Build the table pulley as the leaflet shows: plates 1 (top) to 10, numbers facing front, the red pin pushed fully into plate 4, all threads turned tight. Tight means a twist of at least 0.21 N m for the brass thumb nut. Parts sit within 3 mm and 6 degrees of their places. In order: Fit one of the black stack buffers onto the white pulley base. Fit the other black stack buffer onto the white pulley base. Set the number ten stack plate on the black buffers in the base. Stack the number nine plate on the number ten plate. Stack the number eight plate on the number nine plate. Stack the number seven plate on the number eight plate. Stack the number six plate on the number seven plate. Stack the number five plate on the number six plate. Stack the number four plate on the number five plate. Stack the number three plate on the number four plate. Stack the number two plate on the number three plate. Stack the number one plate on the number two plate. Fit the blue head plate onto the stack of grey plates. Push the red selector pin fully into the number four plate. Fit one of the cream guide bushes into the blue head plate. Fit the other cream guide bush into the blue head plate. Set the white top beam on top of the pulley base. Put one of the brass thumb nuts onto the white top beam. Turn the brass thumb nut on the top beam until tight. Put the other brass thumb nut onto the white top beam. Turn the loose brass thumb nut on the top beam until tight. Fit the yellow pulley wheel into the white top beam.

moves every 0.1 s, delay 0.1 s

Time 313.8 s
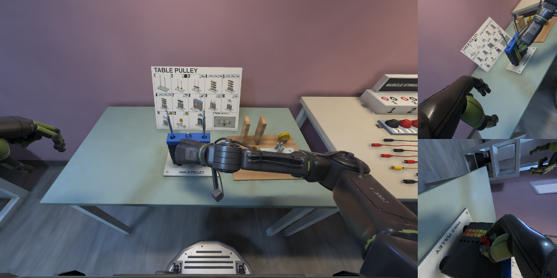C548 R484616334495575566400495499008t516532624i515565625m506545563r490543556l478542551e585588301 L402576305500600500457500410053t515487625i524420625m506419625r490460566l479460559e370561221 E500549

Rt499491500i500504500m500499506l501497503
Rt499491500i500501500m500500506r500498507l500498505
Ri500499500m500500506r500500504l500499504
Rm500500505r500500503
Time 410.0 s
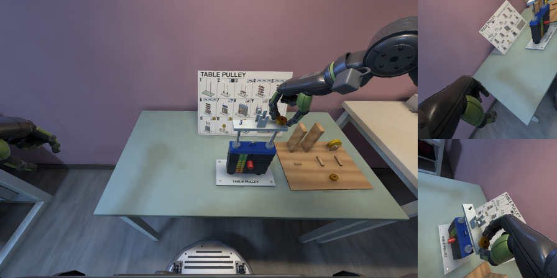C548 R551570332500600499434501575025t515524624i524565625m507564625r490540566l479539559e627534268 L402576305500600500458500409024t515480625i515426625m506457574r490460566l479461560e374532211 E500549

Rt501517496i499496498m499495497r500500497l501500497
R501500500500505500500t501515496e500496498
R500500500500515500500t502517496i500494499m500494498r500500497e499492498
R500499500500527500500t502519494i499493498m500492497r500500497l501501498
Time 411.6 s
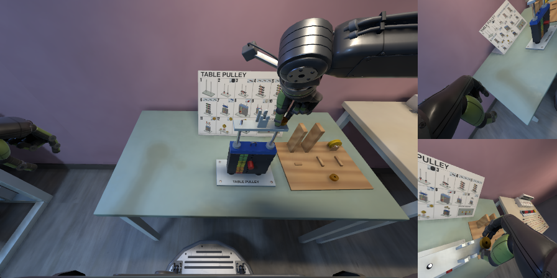C548 R551571332501600499562501578028t514525624i524567624m507567625r490540559l478540554e609515283 L402576305501600500458500409024t515480625i515426625m506457574r490460566l479461560e374532211 E500549

R502500499500446501500t500499500
R501499499500445500500i500501500m500502500r500500502l500500502
R501499500500448500500r500501504l500500503
R501499500500451501500t501502501i500501501m500498501r500501507l501499506e519523479
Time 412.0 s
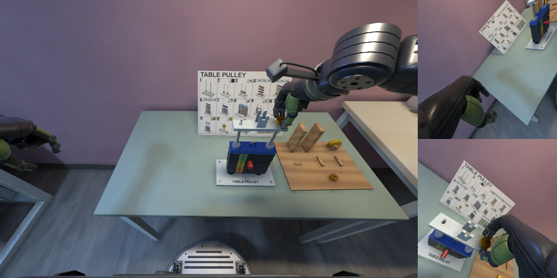C548 R551571332502600498497502600029t514524624i524568624m507568625r490539559l478540554e621525274 L402576305500600500458500409024t515480625i515426625m506457574r490460566l479461560e374532211 E500549

R501499501500458502500t501504501i500498501m500496501
R501499501501467501500m500495500
R500499500501488501500t500506500i500495500m500496500
R500499500500511500500t500503499i500499500m500498499
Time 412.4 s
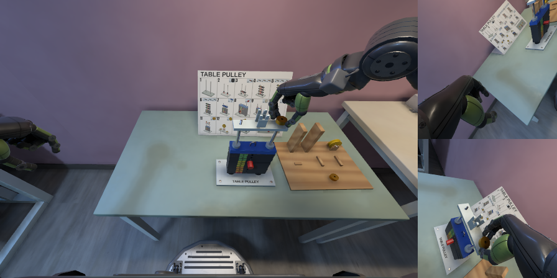C548 R551571332501600499438501578025t515526625i524567625m507565626r490540566l479539560e626533268 L402576305500600500458500409024t515480625i515426625m506457574r490460566l479461560e374532211 E500549

R500500500499530500500t500512497i499496499m499495498r500500498l500500498
R500500500500541500500t502519494i499493498m499490496r500500497e490480508
R500500500500548500500t503520494i499492498m499489496l501500497
R500500501500552499500t504520493i499492497m500489495r500500497l501501497
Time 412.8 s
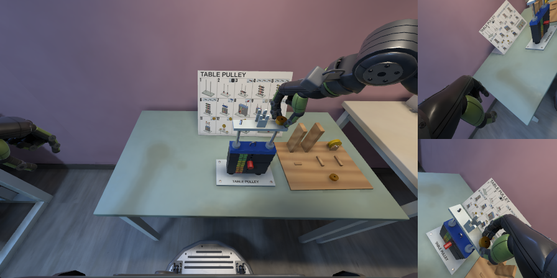C548 R551571332500600499480501598021t514529624i524565625m506565625r490540564l479539558e622526272 L402576305500600500458500409024t515480625i515426625m506457574r490460566l479461560e374532211 E500549

R500500501500555499500t503519494r500500497e464467532
R500499501500556499500m500490496r500500497l500500498
R500499501500551499500t502511497i499496499m499494498r500500499
R500499501500540499500t500501500i500500501m500499500r500500502l500500501e466483522
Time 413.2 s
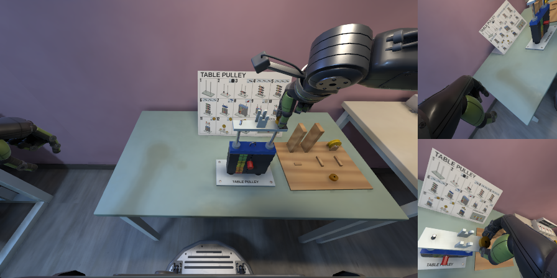C548 R552571332500600499548501588020t514528624i524564624m507564625r490540561l479540555e611516282 L402576305500600500458500409024t515480625i515426625m506457574r490460566l479461560e374532211 E500549

R500499501500521500500t501498500i500502500m500502500r500500502
R500500500500496500500t501497500i500504500m500504500
R501500500499474500500t501497500i500504500
R502500499499457500500m500502500e533517477
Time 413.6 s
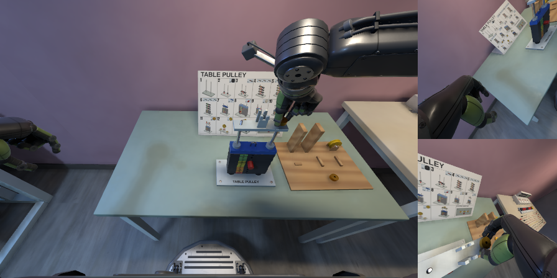C548 R552571332501600500572500569025t514526624i524565625m506567625r490540563l479540556e604513286 L402576305501600500458500409024t515480625i515426625m506457574r490460566l479461560e375532211 E500549

R502500499500448501500i500502500m500502500r500500502l500500501
R501499499500445501500m500502500l500500502
R501499500500446500500i500501500
R501499500500449500500t501499500r500500502e523526476
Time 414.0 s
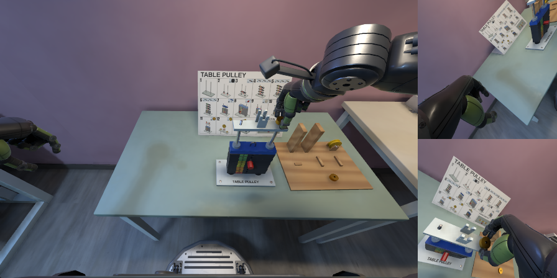C548 R551571332501600498500502600031t514524624i524569625m506570625r490540564l479540558e622526273 L402576305500600500458500409024t515480625i515426625m506457574r490460566l479461560e374532211 E500549

R501499501500453501500t501505500i500497501m500495500l500499502
R500499501500461502500
R500499501501474501500t500505500i500496500m500495500
R501500500501497500500t500503499i500498499m500499499
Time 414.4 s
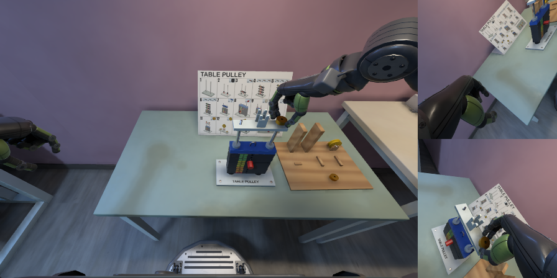C548 R551571332501600498444502583026t515526624i524567626m506567625r490540566l479539560e626532268 L402576305500600500458500409024t515480625i515426625m506457574r490460566l479461560e374532211 E500549

R501500500500519500500t500512497i499495498m500496498r500500498l500501498e498491499
R500500500499534500500t502522493i498491497m500491496r500500497l501500497
R499500500500543500500t503527490i498487496m499488495l501501497
R499500501500548500500t505526490i498487496r500500497l501501497
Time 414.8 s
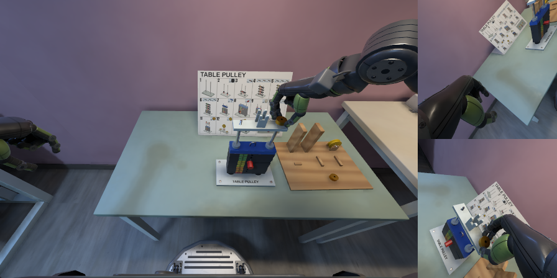C548 R552571332501600498469502595020t514529624i523565625m506564624r491540564l479539558e624528270 L401576305500600500458500409024t515480625i515426625m506457574r490460566l479461560e374532211 E500549

R499499501500552499500t505526491i498486496m499489496r500500497e470468527
R499499502500555499500l500500498
R500499502500556499500t505522493i499488497m500491497r500500498l500500498e456468532
R500500501500548499500t502511497i500495498m500496498r500500499l500500499
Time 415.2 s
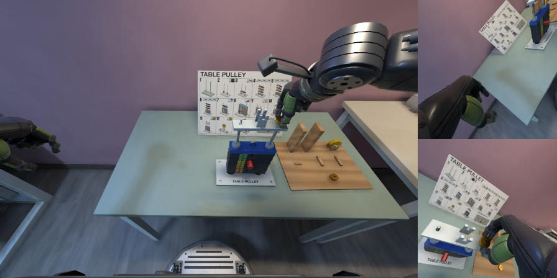C548 R551571332500600498535501594019t513529624i523564625m505563624r491540561l479540555e614518279 L402576305500600500458500409024t515480625i515426625m506457574r490460566l479461560e374532211 E500549

R500500501500536499500t501500500i500501500m500501500r500500501l500500501
R500500501500514499500t501498500i499503500m500503500
R501500501500489500500t501497500i499505500m500504500
R501500500500468501500i500504500
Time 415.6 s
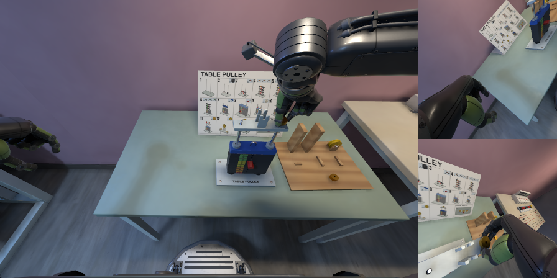C548 R552571332501600499574500567024t512527624i523566625m505566624r491540561l479540555e605513286 L402576305500600500458500409024t515480625i515426625m506457574r490460566l479461560e374532211 E500549

R501500500500453500500i500501500e537519474
R502500499500446500500t501499500
R501499499500445500500t501498500r500500501
R501499500500448500500
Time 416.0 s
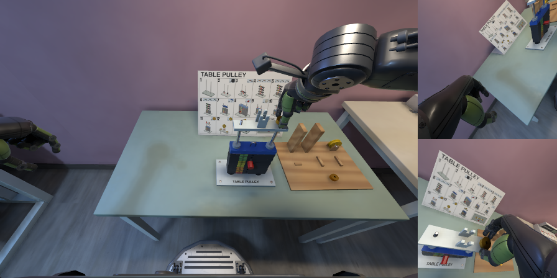C548 R551571332501600499514501599028t513525624i523568625m505568624r491540562l479540556e620524274 L402576305500600500458500409024t515480625i515426625m506457574r490460566l479461560e374532211 E500549

R501499501500451501500i500501500r500500502l500500501e521524478
R501499501500456501500t501504501i501497501m501497501r499500504l500499504
R501499500500464501500
R501499500500474501500t501505500i500496500m501496500
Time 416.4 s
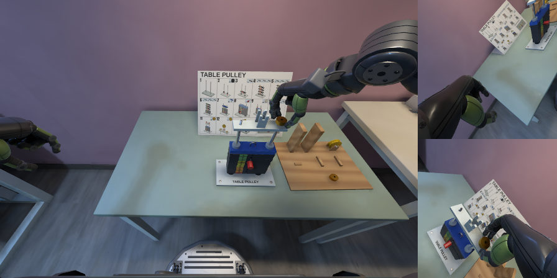C548 R551571332501600499453502588029t514524624i523568625m506568625r491540564l479540557e626531268 L402576305500600500458500409024t515480625i515426625m506457574r490460566l479461560e374532211 E500549

R500500501500487501500i500499499m500500499
R500500501t501509498i499497499m500498499r500501498l501500499
Rt501514496i499495498m500496498r500500497l501500497
Rt502520493i499492497m500493497
